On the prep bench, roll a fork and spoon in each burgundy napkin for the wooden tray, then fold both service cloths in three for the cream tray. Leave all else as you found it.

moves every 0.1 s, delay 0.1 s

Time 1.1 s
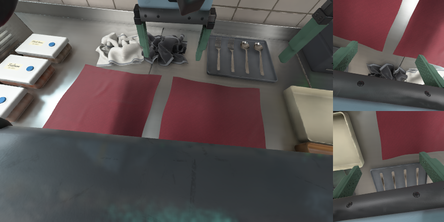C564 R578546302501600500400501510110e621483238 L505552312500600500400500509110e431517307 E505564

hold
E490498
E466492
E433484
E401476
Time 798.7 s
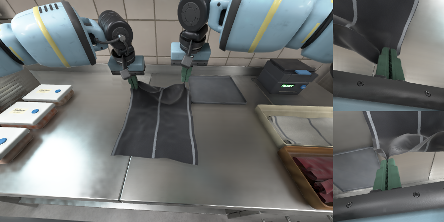C546 R520563352501597524400500502002e579515290 L469574358501597525400500502003e409523295 E503546

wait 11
R500503501 L500503501499500500500e503498501
R500505502 L500505503
R500507502499500500500 L500506503
R500507502 L500508502
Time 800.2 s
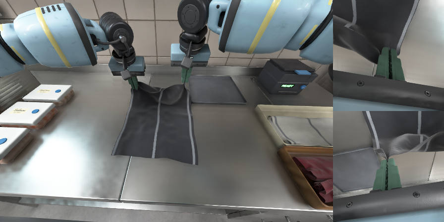C546 R520564353501597524400500502002e579516291 L469576358500597524400500502003e409523296 E503546

R500508501 L500508502499501500500
R500508500499500500500 L500507501
R501508499 L500506500
R500507498499501500500 L499506499499500500500
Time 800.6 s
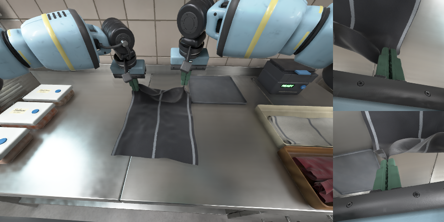C546 R520568353501597523400500502002e579518291 L469579359501597523400500503003e410525296 E503546

R500506495 L500505498
R500507491499500500500 L500505497499500500500
R501507488 L500505495499501500500
R501508487499501500500e507499498 L500505494499501500500
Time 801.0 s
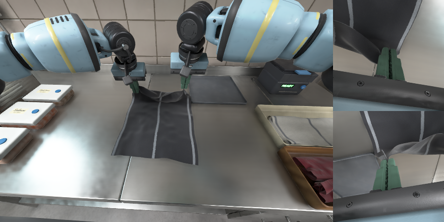C546 R520570352501598522400500503002e581519291 L469581358501598522400500503003e410526296 E503546

R500509485e507499498 L500505493
R500510484498500500500e507499498 L500505491499500500500
R500510484e509502498 L501506490
R500512484499500500500e508504499 L501507489499501500500
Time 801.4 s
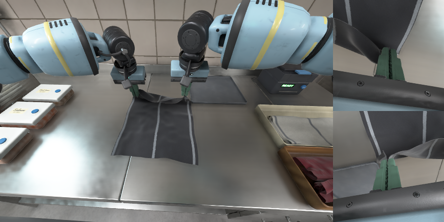C546 R521575345501598520400500504002e584519291 L469583355501598520400500504003e408527296 E503546

R500514484499501500500e507503499 L500507489498501500500
R500514484 L499507489
R500515485498500500500 L500508490
R500515486 L501509490499501500500
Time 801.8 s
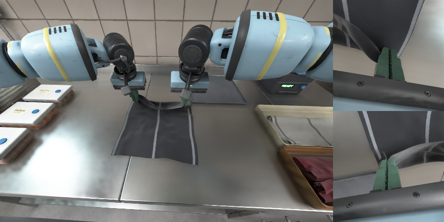C546 R520580338501598519400500504002e587520290 L469587350501598518400500504003e405528295 E503546

R500514488499501500500 L500509491
R500514489 L500509492499500500500
R500513491499500500500 L500509493499500500500
R500512492 L500508494
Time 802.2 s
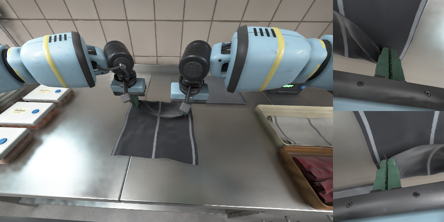C546 R520587332501598517400500505002e589523290 L469591346501598517400500505003e404529295 E503546

R500511493499500500500 L501507495499500500500
R500510495 L501507496
R500509496 L500507497
R500508496499500500500 L500506497
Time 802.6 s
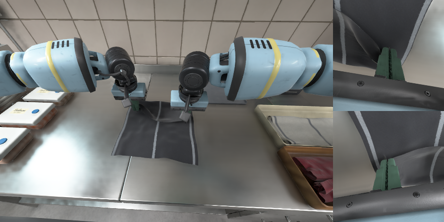C546 R520592329501599516400500505002e590525291 L469594344501599516400500505003e403531295 E503546

hold
R501501500
hold
R500500500
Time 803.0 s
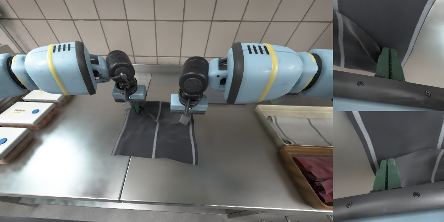C546 R521594328501599515400500505002e590527291 L469596343501599516400500505003e403531295 E503546

Re500496499
hold
hold
L500500500
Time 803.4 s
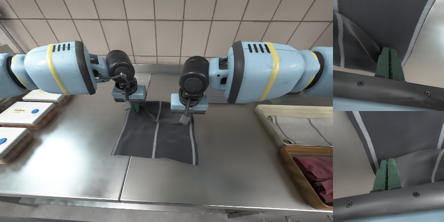C546 R521594328501599516400500505002e590525291 L469595343501599516400500505003e403531295 E503546

hold
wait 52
R501502499 L500501499
R501504498 L499502497
R501506497 L498504497
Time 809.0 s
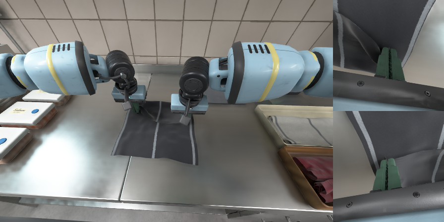C546 R521594328501599515400500505002e590525291 L469596342501599516400500505003e403531295 E503546

R502507496 L498504497
R502507497 L499504497
R502506498 L499504497
R502505498 L499504497
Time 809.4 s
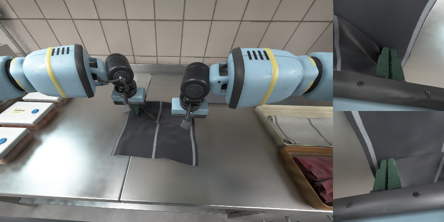C546 R521597326501599516400500505002e591527291 L469597341501599516400500505003e402532294 E503546

R501504499 L499503498
R500502499
hold
L500500500
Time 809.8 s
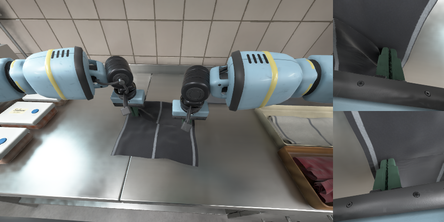C546 R522599326501599515400500505002e591528291 L468599340501599516400500505003e401533294 E503546

Le501496500
hold
hold
hold
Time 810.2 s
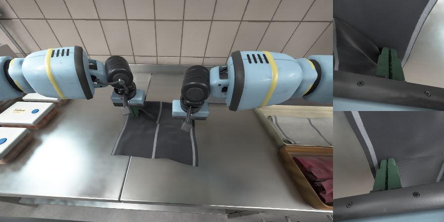C546 R522599326501599516400500505002e591528291 L468599340501599516400500505003e401532294 E503546

hold
hold
L500501499
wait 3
R501501500500500500510 L499500500500500500510
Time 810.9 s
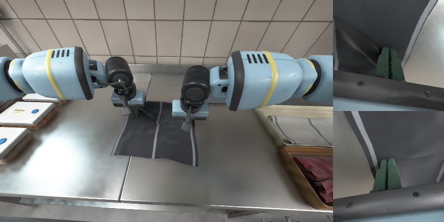C546 R522599326501599516400500505002e591528291 L468599340501599516400500505003e401532294 E503546

R502501500500500500514 L498500500500500500514
R503500500 L497500500
R504500500500500500508 L497500500500500500508
R504500500 L497500501
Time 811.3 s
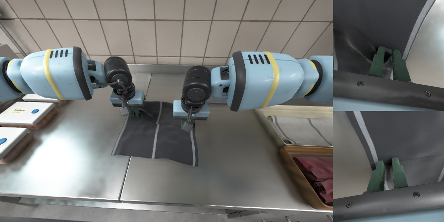C546 R523599326501599515400500505022e592528290 L467599340501599516400500505023e400532294 E503546

R503500500500500500504 L497500501500500500504
R503500500 L497500500
R502499500 L497499500
R501496499 L498496499
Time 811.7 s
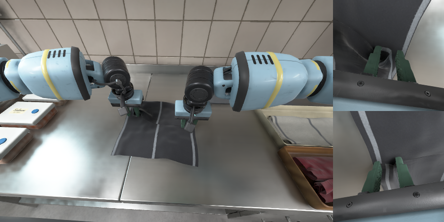C546 R524599326501599516400500505028e593528290 L466599340501599516400500505028e399532293 E503546

R501492499 L500492499
R500487498 L500487498
R500484497 L500483497
R500482497e502487496 L500481497
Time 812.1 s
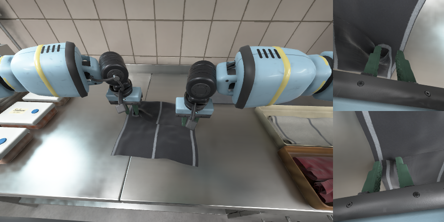C546 R524595325501599516400500505028e594526289 L466596340501599516400500505028e399531292 E503546

R500481497 L500481497
R500482497 L500483497
R500486498 L500486498
R500492499 L500492499
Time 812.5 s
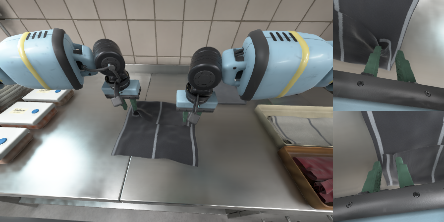C546 R524586324501599516400500505028e595522288 L466587338501599516400500505028e398527291 E503546

hold
hold
R500501503500496500500 L500500502499496500500
R500501506500492500500 L500501504499492500500
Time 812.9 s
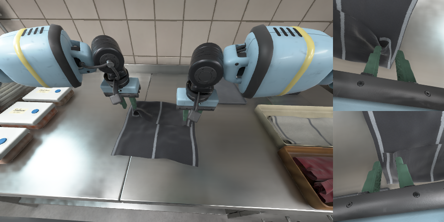C546 R524585324501599515400500504028e595521287 L466585338501599516400500504028e398526291 E503546

R501501507499489499500 L500502506499490499500
R501501508499488499500 L500502506499488499500
R500501509499487499500 L500501507499487499500
R501502509499486499500 L500502507499486499500
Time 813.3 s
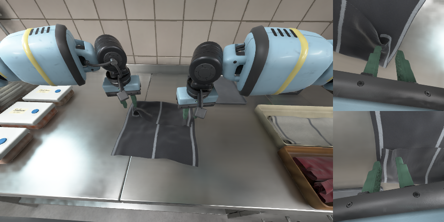C546 R525586327499599514401501487028e595522288 L466586341500599514401501487028e400527292 E503546

R501502510499485499500 L499502508498485499500e507498503
R501502511499484499500 L499502508498484499500
R501502511499483499500 L500502508499483499500
R501503511499483498500 L500504508499483499500
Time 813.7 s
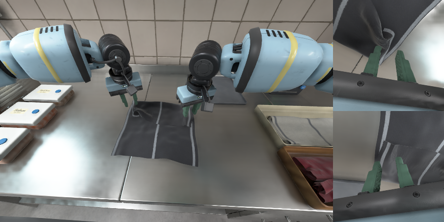C546 R525587331498599512406502467028e594525289 L465587344498599512406502467028e403526294 E503546

R501502512499483498500e494503503 L500503509498483498500
R501501512499482499500e494502503 L499502510498482498500
R501501512499481499500e494503503 L500502510499481499500
R501502512499481498500 L501502509499481499500
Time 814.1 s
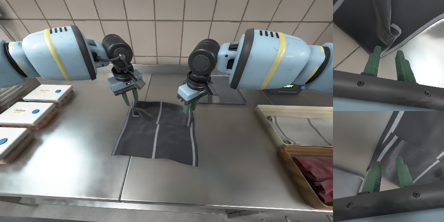C546 R526588337497600509420503440028e592527290 L465588349498600509420503440028e406528295 E503546

R502503512498482498500 L500503509498482499500
R501502513498482499500 L500501510498482498500
R502503512499482499500 L500503509499482498500
R502502511499482499500 L500503508499483499500
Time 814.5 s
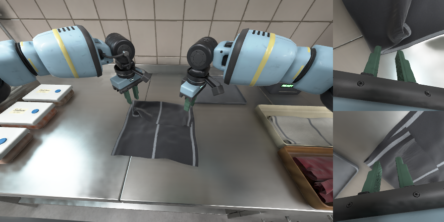C546 R526589342497600505441502420028e589529292 L465589353498600505441503420028e410529297 E503546

R501502511499483498500 L500502508498483499500
R501502511499484498500 L500502508498484499500e509500504
R501501511499485499500 L500502508499485499500e508499502
R502501510499486499500 L500502508499486499500
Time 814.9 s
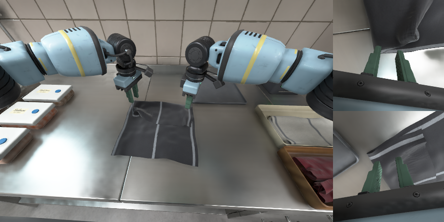C546 R527590347499600502463501407028e585532293 L465590356498600502463501407028e413530298 E503546

R502503508500487499500e493500502 L500501507499487499500
R501501508500488499500 L500501506499488499500
R501501507499489499500 L500502505499489499500
R500501506499491499500 L500501505500491500500
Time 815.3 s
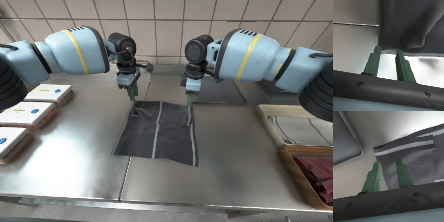C546 R528590351500600501482500402028e581532294 L465590359500600500482500402028e416530299 E503546

R500501504500495500500 L500501503500495500500
hold
hold
hold
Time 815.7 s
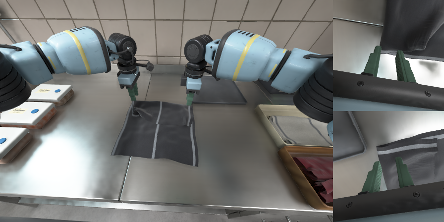C546 R528590352500600500489500401028e579533295 L465591360500600500489500401028e417531300 E503546

R500503502 L500503501
R501507503 L499506503
R501510503 L499509504
R500510504 L499510504
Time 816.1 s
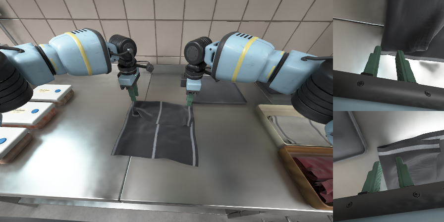C546 R528592352500600500489500401028e579534295 L465592361500600500489500401028e418531300 E503546

R500510504 L500510503
R500510503 L500510503
R500510502 L500510502
R501509501 L500509500
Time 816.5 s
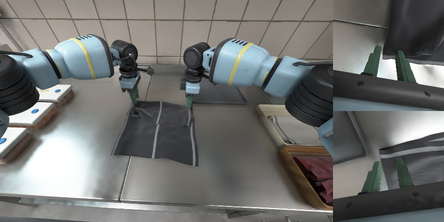C546 R528597354500600500489500401028e578536295 L465597362500600500489500401028e419534301 E503546

R501508500 L500507500
R500507500 L500506500
R500506500 L500506500
R500504500 L500505500
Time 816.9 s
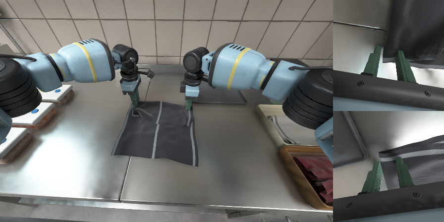C546 R528600354500600500489500401028e578538296 L465600362500600500488500401028e419536301 E503546

R500502500
R500501500500500500497
R500501500500500500496
hold
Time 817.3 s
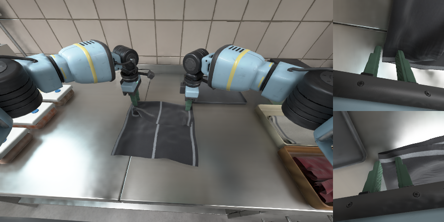C546 R528601354500600500489500401024e578539296 L465600363500600500488500401028e419536301 E503546

R500500501500500500503
hold
R500501500
hold
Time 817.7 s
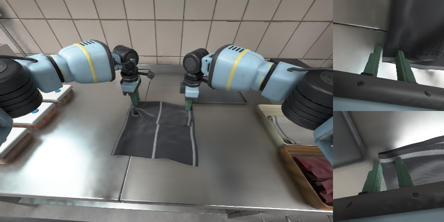C546 R528601354500600500489500401027e578539296 L465600363500600500488500401028e419536301 E503546

hold
R500500500500500500496 L500502499500500500494
R500500499500500500492 L500502499500500500491
L499502499
R500501499500500500496 L499502499500500500495
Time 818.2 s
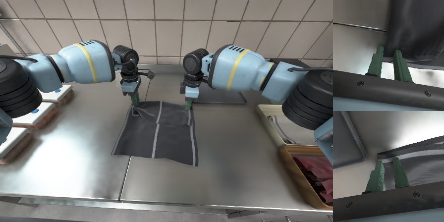C546 R528601354500600500489500401019e578539296 L465600362500600500488500401020e419536301 E503546

R499501498 L499502498
R500500498500500500497 L499502498500500500495
R500500499
R500501499500500500496 L500502499500500500496
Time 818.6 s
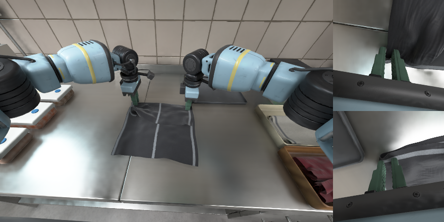C546 R528601353500600500489500401013e579539296 L465600362500600500488500401013e418536301 E503546

L500502498
R500502498500500500497 L499502498500500500497
R500502498
R500502499500500500495 L499502499
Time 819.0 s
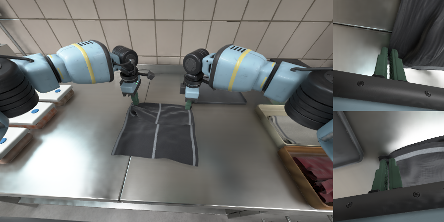C546 R528600353500600500489500401005e579539295 L465600361500600500488500401006e417536301 E503546

R500500499 L499502498
R500500499 L499502498500500500495
R500501499
hold
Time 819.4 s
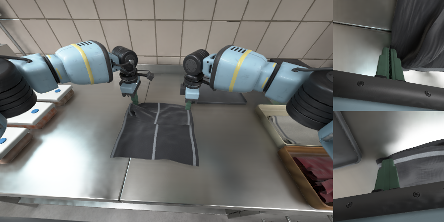C546 R528601352500600500489500401000e580539295 L465600360500600500488500401002e417536300 E503546

hold
R500498500
R500496500
R500495500e498495501
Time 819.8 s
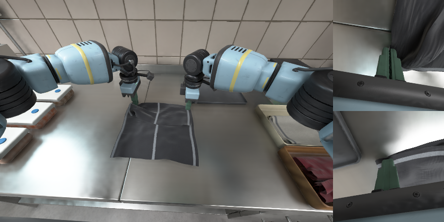C546 R528601352500600500489500401000e580539295 L465600360500600500488500401002e416536300 E503546

R500495500499500500510e498494500
R500495501499500500508
R500496502498500500521
R500495504497500500500
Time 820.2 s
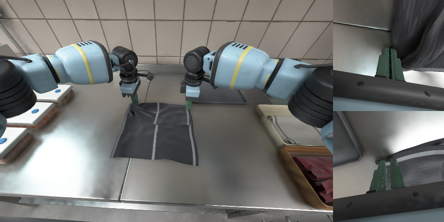C546 R528598352500600499489499401006e580537295 L465601360500600500488500401002e416536300 E503546

R500496505496500500521
R500498505496500500500
R500500504
R500501502499500500500
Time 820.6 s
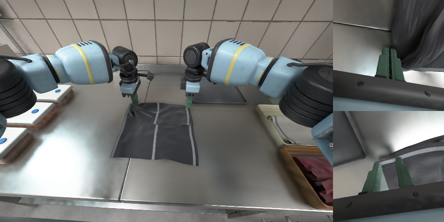C546 R528597354500600494489494401027e575537296 L465601360500600500488500401002e417536300 E503546

R500502502
hold
R500502501
hold
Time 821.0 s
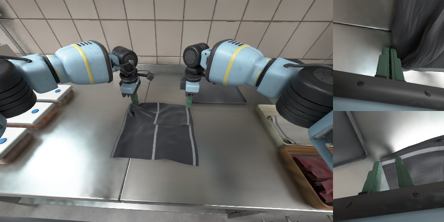C546 R528597354499600493488493401027e574538296 L465601360500600500488500401002e417536300 E503546

hold
hold
R498500501
R496501502
R495503503
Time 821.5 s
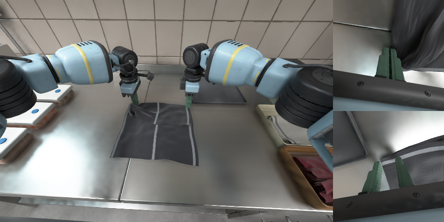C546 R528597355499600493489493401027e574538296 L465601360500600500488500401002e416536300 E503546

R496504503
R497505502
R498506501
R499507500
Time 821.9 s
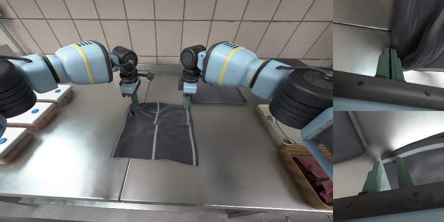C546 R526599356499600493488493401027e571539297 L465601360500600500488500401002e416536300 E503546

R500506500
R500504500
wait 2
R500502501
hold
